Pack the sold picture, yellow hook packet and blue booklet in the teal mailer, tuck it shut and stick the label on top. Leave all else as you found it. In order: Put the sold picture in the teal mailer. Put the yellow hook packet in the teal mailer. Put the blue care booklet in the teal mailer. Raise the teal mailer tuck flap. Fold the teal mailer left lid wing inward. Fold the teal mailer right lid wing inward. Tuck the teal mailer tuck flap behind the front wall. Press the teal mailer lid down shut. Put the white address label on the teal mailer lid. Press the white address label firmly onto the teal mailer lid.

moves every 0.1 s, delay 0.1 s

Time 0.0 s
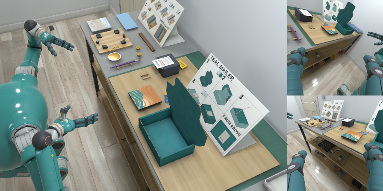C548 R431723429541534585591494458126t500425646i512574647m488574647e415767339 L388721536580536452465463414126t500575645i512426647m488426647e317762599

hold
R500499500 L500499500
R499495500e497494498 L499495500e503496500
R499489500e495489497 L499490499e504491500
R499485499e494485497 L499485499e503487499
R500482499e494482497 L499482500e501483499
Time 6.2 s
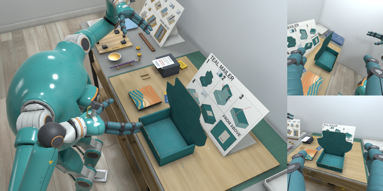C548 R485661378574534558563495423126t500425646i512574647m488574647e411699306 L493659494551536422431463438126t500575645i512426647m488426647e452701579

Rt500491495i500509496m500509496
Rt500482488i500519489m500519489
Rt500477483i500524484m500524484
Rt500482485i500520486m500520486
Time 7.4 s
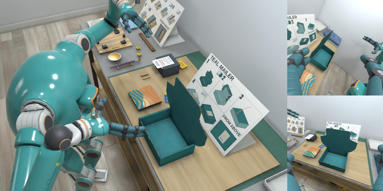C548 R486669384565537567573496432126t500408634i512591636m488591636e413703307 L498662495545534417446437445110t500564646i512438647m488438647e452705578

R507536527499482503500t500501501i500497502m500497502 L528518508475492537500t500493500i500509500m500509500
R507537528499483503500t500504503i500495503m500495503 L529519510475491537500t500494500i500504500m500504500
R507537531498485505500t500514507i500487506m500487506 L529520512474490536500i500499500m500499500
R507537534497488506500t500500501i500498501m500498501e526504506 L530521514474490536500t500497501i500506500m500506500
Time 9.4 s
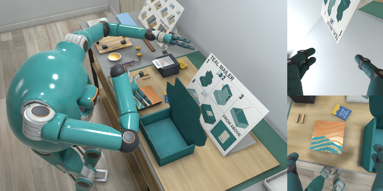C548 R496738474533591525554504416126t500411637i512588638m488588638e486705388 L563703527588495453531582549090t500554645i512447647m488447647e442709581

R502521537492509507500e496496551 L523522512467484527500
R501515526494507505500 L520523513467483527500
R501507513 L517523514468481526500
L514526513468479526500
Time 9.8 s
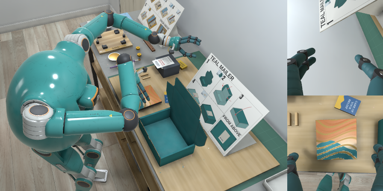C548 R496745485528595513544499410126t500411637i512588638m488588638e484703405 L573713533596513475487599503090t500554645i512447647m488447647e451694580

L510525513469477525500
L506525514470475525500
L501524515471474525500
L497523516472472524500
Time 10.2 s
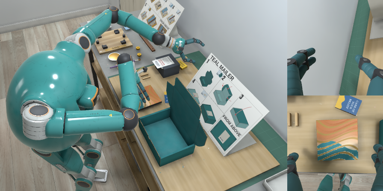C548 R497744485528595513544500410126t500411637i512588638m488588638e485704404 L576723539593537495464582456090t500554645i512447647m488447647e456689578

L493521518474469523500
L489519518475468522500
L487516519477466521500
L485515520479465521500e516502490
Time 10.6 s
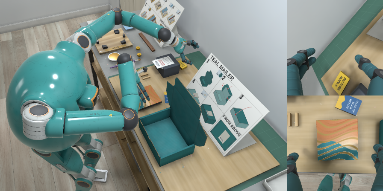C548 R497744485528595514544500410126t500411637i512588638m488588638e485704404 L571733548573567512474544414090t500554645i512447647m488447647e462690575

L484514520480464521500e518501488
L484513520481464521500
L486512518482465519500
L487513516484468518500
